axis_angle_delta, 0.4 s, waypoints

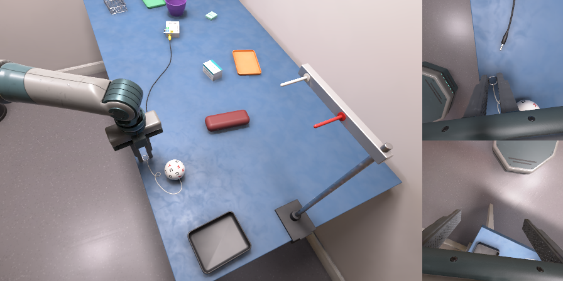R 473 -223 219, 0 0 -100, 0 100 0, 128. L 751 101 28, 3 1 -100, 96 -27 3, 19. Camera 613 -263 689, 42 34 -84, 72 -69 7

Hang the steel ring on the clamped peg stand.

right position: 0.0 0.0 0.0; rotation: -0.48 -0.88 0.00 0.1
left position: -0.4 0.1 12.0; rotation: 0.33 -0.75 -0.57 28.0; gripper: 1.6
